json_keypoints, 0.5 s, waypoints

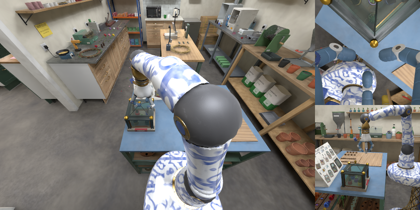R 404 220 1165, -1 1 -100, 25 -97 -1, 40, tips 0 -28 133, 24 14 133, -24 14 133. Base. Head 0 49. Camera 18 151 1603, 66 0 -75, 0 -100 0
{"arm": {"points": [405.4, 219.4, 1285.0, 396.6, 249.2, 1165.3, 411.4, 191.1, 1164.8], "thumb": [0.0, -28.3, 132.8], "index": [24.0, 13.7, 132.8], "middle": [-24.3, 13.8, 132.7]}, "base": [0.0, 0.0, 0.000], "head": [0.000, 0.849]}

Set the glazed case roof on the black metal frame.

{"done": true}
